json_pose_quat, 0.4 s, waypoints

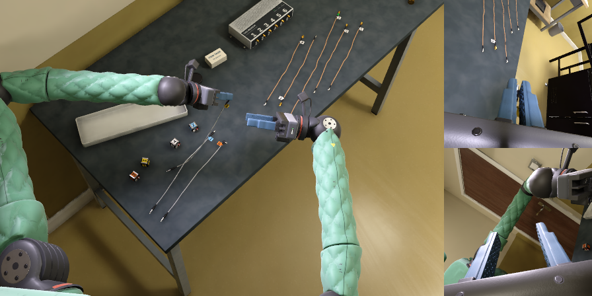R 746 324 356, -78 60 15, 35 63 -69, 50. L 778 497 237, 82 -16 -56, 19 -83 52, 6. Camera 278 -306 1581, 25 42 -87, 85 -53 -2
{"right": {"position": [0.746, 0.324, 0.356], "rotation": [0.757, -0.428, -0.492, 0.044], "gripper": 0.050}, "left": {"position": [0.778, 0.497, 0.237], "rotation": [0.197, 0.856, 0.211, 0.428], "gripper": 0.006}}

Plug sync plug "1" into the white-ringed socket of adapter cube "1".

{"right": {"position": [0.778, 0.379, 0.336], "rotation": [0.837, -0.471, -0.274, 0.046]}, "left": {"position": [0.758, 0.493, 0.286], "rotation": [0.262, 0.802, 0.258, 0.471], "gripper": 0.000}}
